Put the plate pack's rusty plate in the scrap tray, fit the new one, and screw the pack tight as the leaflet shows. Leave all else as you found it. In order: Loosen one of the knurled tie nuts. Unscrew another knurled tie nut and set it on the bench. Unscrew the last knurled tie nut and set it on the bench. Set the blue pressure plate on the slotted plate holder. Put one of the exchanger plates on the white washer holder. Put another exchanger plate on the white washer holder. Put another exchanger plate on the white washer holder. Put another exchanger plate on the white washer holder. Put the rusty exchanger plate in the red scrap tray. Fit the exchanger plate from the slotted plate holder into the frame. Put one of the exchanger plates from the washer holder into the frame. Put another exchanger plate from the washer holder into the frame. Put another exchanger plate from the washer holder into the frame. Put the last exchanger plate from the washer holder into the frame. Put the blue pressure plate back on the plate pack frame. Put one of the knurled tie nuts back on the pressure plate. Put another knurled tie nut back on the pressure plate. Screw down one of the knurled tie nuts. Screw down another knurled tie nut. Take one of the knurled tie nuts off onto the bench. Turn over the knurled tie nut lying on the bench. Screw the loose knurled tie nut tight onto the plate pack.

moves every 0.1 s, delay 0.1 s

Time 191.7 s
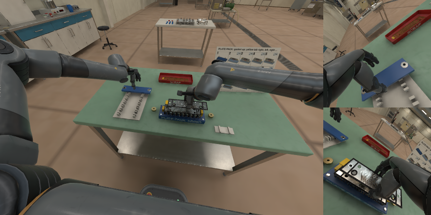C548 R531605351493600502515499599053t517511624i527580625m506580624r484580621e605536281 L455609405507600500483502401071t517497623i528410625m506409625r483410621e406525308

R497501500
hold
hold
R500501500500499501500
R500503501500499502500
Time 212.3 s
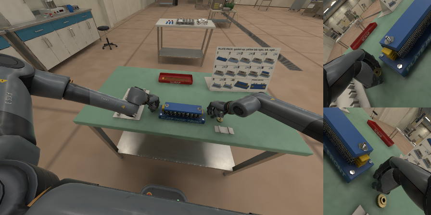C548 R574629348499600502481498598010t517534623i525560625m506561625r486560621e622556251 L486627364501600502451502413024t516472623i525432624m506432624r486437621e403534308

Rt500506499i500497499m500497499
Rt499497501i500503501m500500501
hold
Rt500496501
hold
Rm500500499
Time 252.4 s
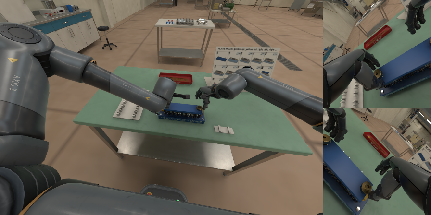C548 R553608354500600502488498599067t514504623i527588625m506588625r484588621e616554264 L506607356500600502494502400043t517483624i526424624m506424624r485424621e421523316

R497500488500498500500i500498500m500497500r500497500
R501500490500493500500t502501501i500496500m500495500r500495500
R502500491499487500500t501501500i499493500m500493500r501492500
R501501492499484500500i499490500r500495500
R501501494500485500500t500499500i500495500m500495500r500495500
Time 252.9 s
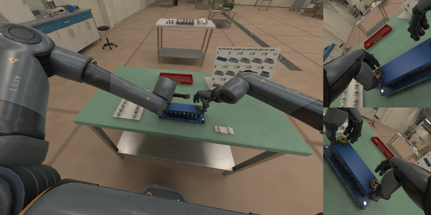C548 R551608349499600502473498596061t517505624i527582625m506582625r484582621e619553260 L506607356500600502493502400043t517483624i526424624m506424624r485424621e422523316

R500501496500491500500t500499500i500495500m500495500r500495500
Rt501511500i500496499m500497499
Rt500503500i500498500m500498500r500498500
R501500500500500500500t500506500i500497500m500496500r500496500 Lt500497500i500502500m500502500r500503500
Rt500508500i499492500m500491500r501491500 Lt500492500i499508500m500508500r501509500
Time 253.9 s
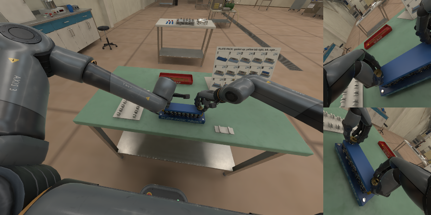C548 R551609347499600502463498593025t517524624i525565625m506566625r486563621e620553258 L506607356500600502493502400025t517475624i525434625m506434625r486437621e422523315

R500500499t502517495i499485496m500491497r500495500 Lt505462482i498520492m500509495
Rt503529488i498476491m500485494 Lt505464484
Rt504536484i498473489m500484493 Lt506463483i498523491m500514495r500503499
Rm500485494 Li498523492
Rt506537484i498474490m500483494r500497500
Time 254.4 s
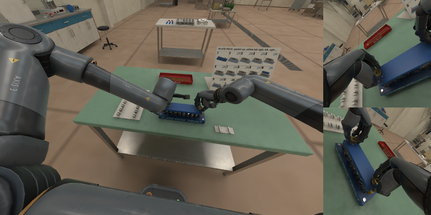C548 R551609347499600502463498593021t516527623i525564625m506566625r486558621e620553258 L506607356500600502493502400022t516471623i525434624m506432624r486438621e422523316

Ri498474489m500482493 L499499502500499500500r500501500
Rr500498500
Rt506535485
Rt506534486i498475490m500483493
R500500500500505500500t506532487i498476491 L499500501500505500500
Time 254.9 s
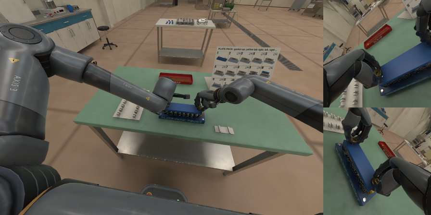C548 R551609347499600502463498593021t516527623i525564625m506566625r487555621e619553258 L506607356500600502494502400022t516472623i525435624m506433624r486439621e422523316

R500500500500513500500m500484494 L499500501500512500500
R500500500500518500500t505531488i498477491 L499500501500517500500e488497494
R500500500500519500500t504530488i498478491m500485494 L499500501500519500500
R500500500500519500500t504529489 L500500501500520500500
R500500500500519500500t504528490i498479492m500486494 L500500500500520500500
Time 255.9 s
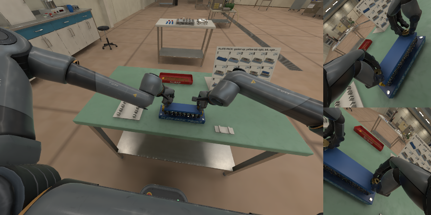C548 R551609348500600502523498597021t517527623i525563625m506565625r487555621e615555267 L506607355501600502437502422019t522470623i525436624m506434624r486439621e412521310

R500500501500519500500 L499500501500520500500
R500500501500519500500 L498500501500520500500
R500500500500519500500 L499500501500520500500t496465484
R500500500500514499500t504529489 L499500501500515500500e515479498
R500500500499506499500
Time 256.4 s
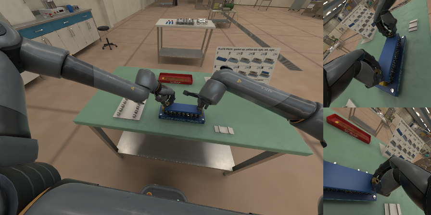C548 R551609348501600502555498583021t517526623i525563625m506565625r487555621e610558274 L506607355502600501415503448019t522470623i525436624m506434624r486439621e415514309

Lt495466484
R500500500500500500500t504531488i498478491m500486494 L499500502500501501500
hold
L499500502
hold
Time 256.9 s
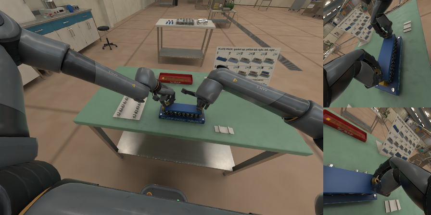C548 R551609348501600502558497582021t517526623i525563625m506565625r487555621e609558275 L506607355502600501413502450019t520470623i525436624m506433624r486439621e416512309

L500500501500500500500
Lt495466485m500514495
hold
hold
Rt503522493i499485495m500490496 Lt497477491i499514495m500509496
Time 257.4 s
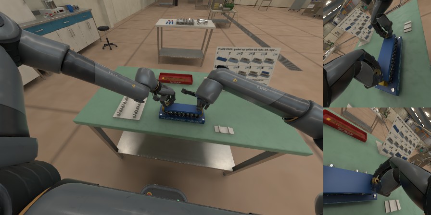C548 R551609348501600502558498582021t517526623i525563625m506565625r487555621e610558275 L506607355502600501414502450019t519470623i525436624m506433624r486439621e415513309

Rt501505499i500496499m500498499 L499500502t499494498i500503499m500502499
Rt500499500i500501500m500501500r500501500 L498500503500502500500t501500500i500499500m500499500r500499500
Rt500499500i500501500m500502500r500502500 Lt500501500i500498500m500499500r500498500
Rt500499500i500502500m500502500r500503500 Lt499501500i500498500m500498500r500497500
Rt500498500i500502500m500502500r500503500 Lt499501500i500498500m500498500r500497500
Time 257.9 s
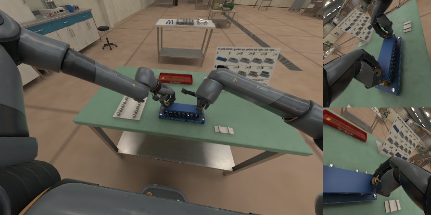C548 R551609348501600502558498582026t517524624i525565626m506567625r487557621e610558275 L506607355502600501413502451024t520473623i525433625m506431624r486438621e416512309

Rt500495499i501508499m500506499r499509500 Lt498507500i501494500m500494500r499491500
Rt500491500i501511499m500509499r499513500 Lt497511500i501490500m500492500r499488500
Rt500495500i501508499 Li501492500m500495500r499490500
Rm500504500r499511500 Lt499504500i500497500
Lr500498500
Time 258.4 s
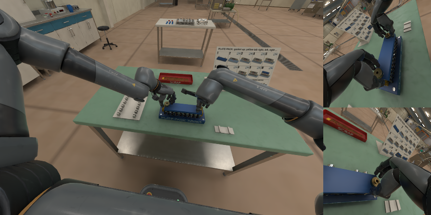C548 R551609348501600502558498582043t517517623i526576624m506576624r485570621e610558275 L506607356502600501413502451043t517483623i526423625m506424624r485425621e416512309

R500500500t500501500
hold
hold
Rt500496500i500504500m500504500r500504500 L501500499500492500500
R500500500500499500500t500490500i501510500m500509500r499510500 L501500499501484500500
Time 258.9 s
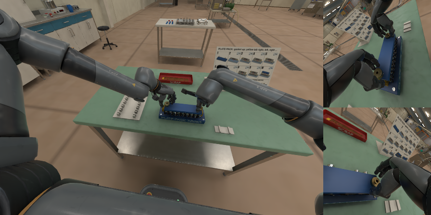C548 R551609348501600502558498582044t517517623i526577624m506577625r485577621e609558275 L506607355502600501415502448043t517483623i526424625m506424624r485424621e415514309

R503499504500494500500t500489500i501511500m500511500r499511500 L499500501501481500500
R505498509500488500500t500492500 L500499501500481500500
R500499517500484500500 L501499500500481500500
R493500524500484500500 L502500499501481500500
R493499526500484500500 L501501500501481500500
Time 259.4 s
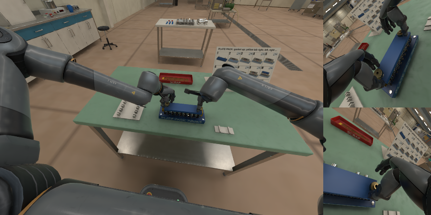C548 R551609355501600502539498592067t517504623i527588624m506588625r484588621e610557274 L506607356501600502439502421043t517483623i526424625m506424624r485424621e411522311

R498499523500484500500 L500500501500482500500e508501505
R507500516501484500500 L500500501500482500500
R514500508501484500500t498503500 L502499500500481500500
R518501499500484500500t496502500 L502500499500481500500
R516502491500484500500t494498500 L503500499500482500500e515499506
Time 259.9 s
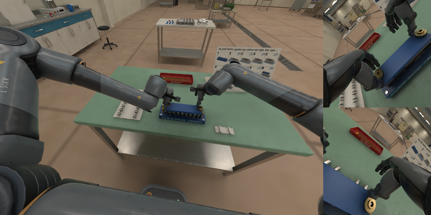C548 R554608362501600502510498599061t519511624i527588624m506588625r484588621e613556271 L506607356501600502471502404043t517483623i526424625m506424624r485424621e416523313

R507501483500484500500t495495500 L502499499501482501500
R498500480500485501500t497494500 L500499499501483501500
R488500482500489501500t499495500 L499500499500489500500
R483500485500494500500t501498500
R488500488500497500500t503500500
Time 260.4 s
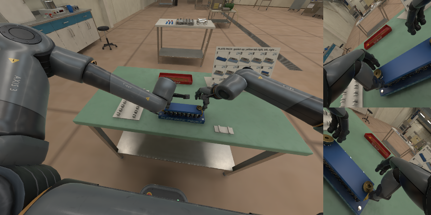C548 R552608353500600502488498599067t514504624i527588624m506588625r484588621e617554264 L506607356500600502494503400043t517483623i526424625m506424624r485424621e422523316

R496500489500498500500t503498500i500496500m500497500r500497500 L499500501
R501500490500493500500t502498500i499494500m500495500r500495500
R502501491499487500500i499494500m500493500r501493500
R501501492499484500500i499494500
R501501494500485500500i499495500m500495500r500495500
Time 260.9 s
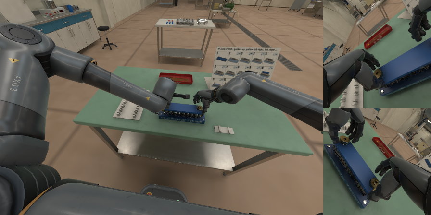C548 R551609348500600502471498596062t517503624i527581624m506582625r484581621e619553260 L506607356500600502494502400043t517483623i526424625m506424624r485424621e422523316

R500501496500491500500i500495500m500495500r500495500
R500500498t500504500i500499500m500499500
R500499500500499500500t501518499i499492499m500496499
Rt500504500i500499500m500498500
R500500500t500505500
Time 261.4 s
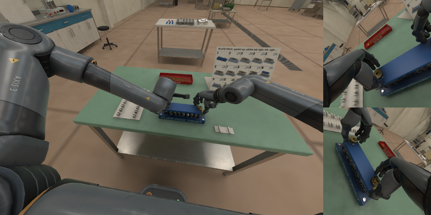C548 R551609347500600502462498593045t518513624i526573624m506576624r485576621e619553258 L506607356500600502493502400043t517483623i526424625m506424624r485424621e422523315

Rt499501500i500502501
Rt501518498i499492499m500496499
Rt500502500i500498500m500498500r500498500
Rt500504500i500495500m500493500r501492500
Rt499504501i499492501m500489501r501488500
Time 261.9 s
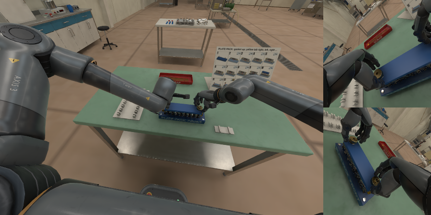C548 R551609347499600502462498593036t517519623i526571624m506573624r485574621e619553258 L506607356500600502493502400043t517483623i526424625m506424624r485424621e422523315

Rt500511500i499489500m500488500r501488500
Rt500511500i499495500m500495500r500495500
Rt501507498i500495498m500497498r500495500
Rt502522493i499487495m500493497
Rt504535485i498478491m500488494
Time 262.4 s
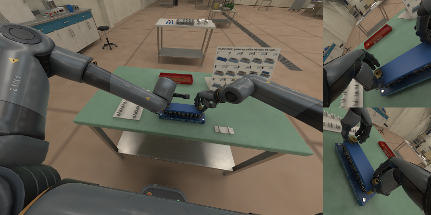C548 R551609347500600502462498593023t517526624i525566625m506566625r486561621e619553258 L506607356500600502493502400043t517483623i526424625m506424624r485424621e422523315

Rt505537484i498476491m500487495
Rt506538483i498474490m500485494r500498500
Rt506537484r500497500
hold
hold
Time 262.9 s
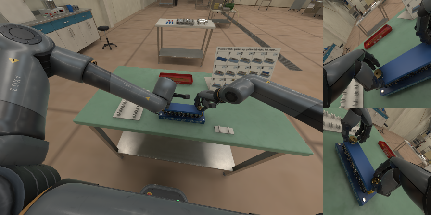C548 R551609347499600502462498593022t515527623i525565625m506566625r486558621e619553258 L506607356500600502493502400043t517483623i526424625m506424624r485424621e422523315

R500500500500502500500
R500500500500508501500
R500500500500515501500
R500500500500518500500t508537483
R500500500500519500500
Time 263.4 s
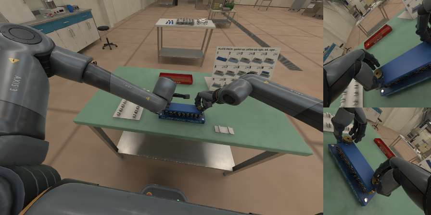C548 R551609347499600502480498598021t514527623i525565625m506566625r487557621e619553259 L506607356500600502493502400043t517483623i526424625m506424624r485424621e422523315

R500500500500519500500
R500500500500519500500
R500500500500519500500
R499500500500519499500
R500500500500519499500
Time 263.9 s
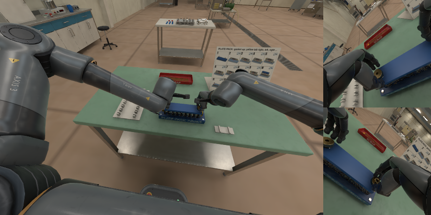C548 R551609347500600503516497599021t515528623i525566625m506566625r487557621e616554265 L506607356500600502493502400043t517483623i526424625m506424624r485424621e422523315

R500500500500519500500
R500500500499519500500
R499500500499520499500t508537483
R499500500498521498500t506537483i498475490m500486495
R499500500496521496500
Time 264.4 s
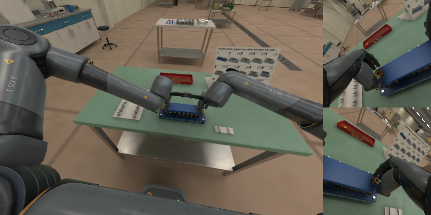C548 R552609347497600505547497588021t517528623i525566625m506565625r487557621e614557269 L506607356504600500492500400043t517483623i526424625m506424624r485424621e419523315

R498500501496515495500
hold
hold
R500500499500500499500t506536484
hold
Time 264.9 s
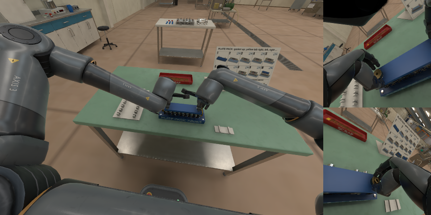C548 R551609347501600502558498582021t515528623i525566625m506565625r487557621e610558275 L506607356500600502493502400043t517483623i526424625m506424624r485424621e422523315

hold
hold
Rt507535485i498476491
hold
hold
hold
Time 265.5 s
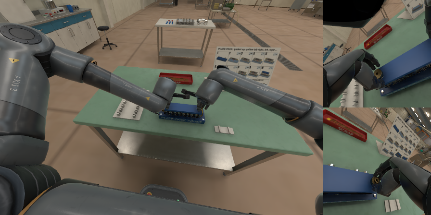C548 R551609347501600502558498582021t515528623i525566625m506565625r487557621e610558275 L506607356500600502493502400043t517483623i526424625m506424624r485424621e422523315

Rt503519494i499487496m500493497
Rt499500500i500499500m500499500
Rt500499500i500501500m500501500r500501500
Rt500499500i500502500m500502500r500502500
Rt500499500i500502500m500502500r500503500
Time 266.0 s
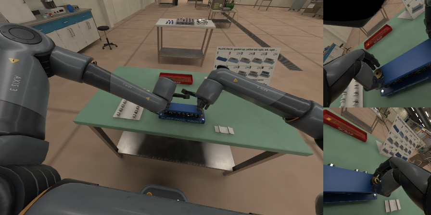C548 R551609347501600502558498582026t515525623i525568625m506567626r486558621e610558275 L506607356500600502493502400043t517483623i526424625m506424624r485424621e422523315

Rt500498500i500502500m500503500r500504500
Rt501493500i501507500m500507500r499511500
Rt502492500i501508499m500508499r499516500
Rt501494500i501506499r499512500
Rt501498500r499507500
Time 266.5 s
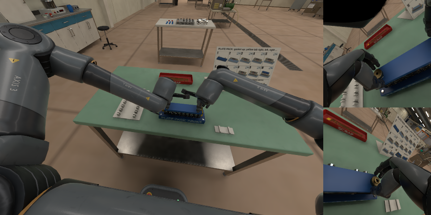C548 R551609347501600502558498582042t516517623i526576625m506575625r485574621e610558274 L506607356500600502493502400043t517483623i526424625m506424624r485424621e422523315

hold
hold
Ri500499500
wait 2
Rt500494500i501506500m500506500r499506500
Rt500489500i501511500m500511500r499511500
Rt500489500i501511500m500511500r499511500
hold
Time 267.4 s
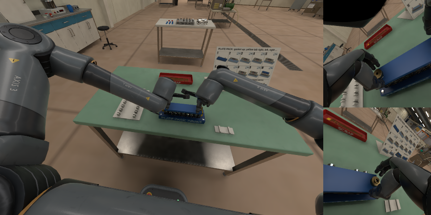C548 R551609347501600502558498582061t517508623i527585625m506586625r484586621e610558274 L506607356500600502493502400043t517483623i526424625m506424624r485424621e422523315

Rm500502500
hold
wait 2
R502500502500497500500
R506499507500490500500
R504499514500486500500
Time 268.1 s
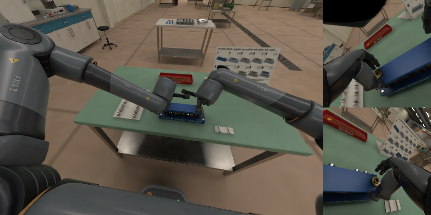C548 R552609348501600502554498584066t517505623i527588624m506588625r484588621e611557273 L506607356500600502493502400043t517483623i526424625m506424624r485424621e422523315

R496499522500484500500
R492499526500484500500
R494499525500484500500
R502500519501484500500
R511500512501484500500t498504501
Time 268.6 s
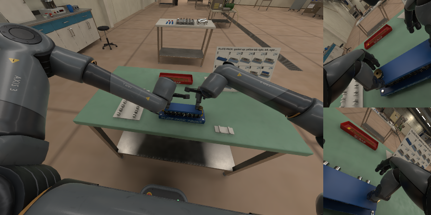C548 R550608360501600502527498596069t519503623i527588624m506588625r484588621e611557274 L506607356500600502494502400043t517483623i526424625m506424624r485424621e422523315

R517500504500484500500t497504500
R519501495500484500500t493501500
R512501486501484500500t495497500 L502499499
R502500481500484500500t496494500e512501479
R492500482500486500500t499496500e507500487 L499500499
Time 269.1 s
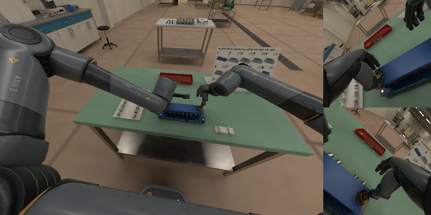C548 R556609358500600503498497600063t515508624i527588624m506588625r484588621e616555265 L506607356500600502493502400043t517483623i526424625m506424624r485424621e422523315

R484501484500491500500t501497500e503499495 L498501500
R485500487t503499500e501501498
R493500488499499501500e502501495
R499500489500496501500t502498500i499494500m500495500r500495500e504496492
R501501490500490500500e505495491
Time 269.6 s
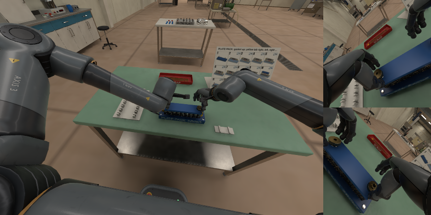C548 R551609351499600502486498599066t517505624i527588624m506588625r484588621e618555262 L506608356500600502493502400043t517483623i526424625m506424624r485424621e422523315

R502501492500485499500t500498500i499490500m500490500r501491500e505498490
R501501493499483500500i499495500m500495500r500495500
R501500495499487500500t500499500i500495500m500495500r500495500
R500500497500494500500t500505500i500498500m500499500r500496500
R500500499t501518499i499492499m500496499
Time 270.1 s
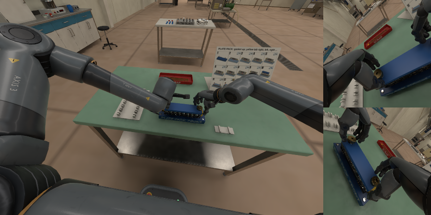C548 R551609347500600502463498593058t517503624i526577625m506578625r485579621e619554258 L506607356500600502493502400043t517483623i526424625m506424624r485424621e422523315

Rt500503500i500499500m500498500
Rt500503500
Rt499504500
Rt500517498i499493499m500496499
Rt500501500i500499500m500499500r500498500
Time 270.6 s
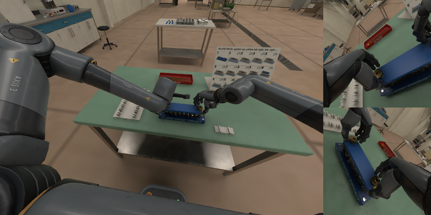C548 R551609347499600502462498593045t517515624i526575624m506576625r485576621e620554258 L506607356500600502493502400043t517483623i526424625m506424624r485424621e422523315

Rt500502500i500495500m500494500r501493500
Rt500504501i499492501m500490501r501488500
Rt500512500i499489500m500488500r501487500
Rt500512500i500496500m500494500r501494500
Rt500506498i500495498m500497498r500496500
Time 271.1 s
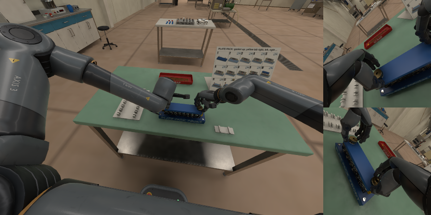C548 R551609347499600502463498593025t517525624i525566625m506566626r486563621e620554258 L506607356500600502493502400043t517483623i526424625m506424624r485424621e422523315

Rt502520493i499487495m500494496
Rt504533486i498479492m500488495
Rt505536484i498477491m500487495
Rt505536484i498476491m500485495r500498500
Ri498475491m500484494
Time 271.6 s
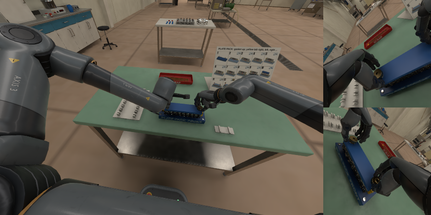C548 R551609347499600502463498593021t516529623i525566624m506567625r486561621e620554258 L506607356500600502493502400043t517483623i526424625m506424624r485424621e422523315

hold
hold
R500500500500508500500
R500500500500516500500
R500500500500519500500
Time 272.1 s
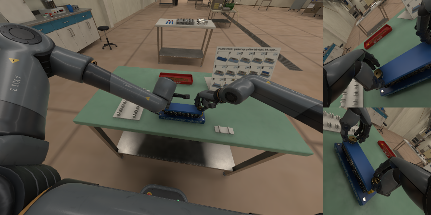C548 R551609347499600502470498595021t516529623i525566625m506567625r486559621e619553259 L506607356500600502493502400043t517483623i526424625m506424624r485424621e422523315

R500500500500519500500
R500500500500519500500
R500500500500519500500
R500500500500519500500
R499500501500519500500
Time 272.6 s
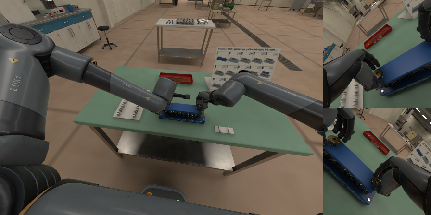C548 R551609347500600502506498600021t516529623i525566625m506567625r486559621e617554263 L506607356500600502493502400043t517483623i526424625m506424624r485424621e422523315

R499500501500519500500
R500500500500518500500
R500500500500518500500t506536484m500485495
R499500500499520499500
R499500501498521498500
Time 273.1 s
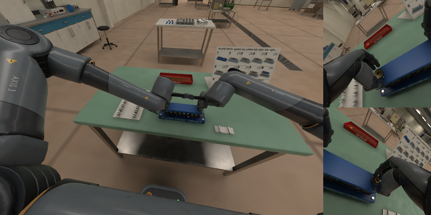C548 R552609347498600504538497593021t516529623i525566625m506567625r486559621e614557268 L505607357503600501493501400043t517483623i526424625m506424624r485424621e419523315

R499500501497521496500
R497500501498514496500
R500501500
hold
R500500499
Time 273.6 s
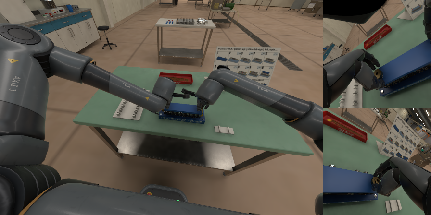C548 R551609347500600503558498581021t515529623i525565625m506567626r486559621e610558274 L506607356501600502493502400043t517483623i526424625m506424624r485424621e421523315

Rt505531488i498479493m500487495
Rt502514496i499491497m500495498
Rt500499500i500501500m500501500
Rt500499500r500501500
Rt500499500i500501500m500501500r500503500
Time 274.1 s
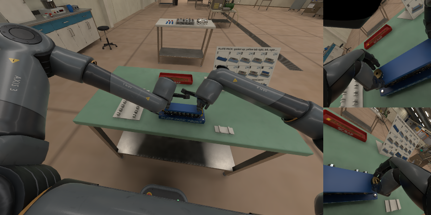C548 R551609347501600502558498581025t515527623i525567625m506568626r486559621e610558275 L506607356500600502493502400043t517483623i526424625m506424624r485424621e422523315

Rt500499500i500502500m500502500r500504500
Rt500496500i500504500m500504500r499506500
Rt501490500i501510500m500509499r499511500
Rt501491500i501508500m500507499r499511500
Rt501495500i500504499m500503499r499510500
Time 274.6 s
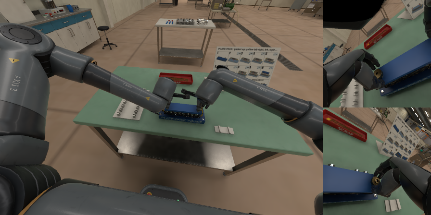C548 R551609347501600502558498581039t516520623i526574625m506575625r485569621e610558275 L506607356500600502493502400043t517483623i526424625m506424624r485424621e422523315

Rt501499500
hold
hold
hold
Rt500496501i500505501m500504500r500504500
Rt500490501i501510501m500510500r499510500
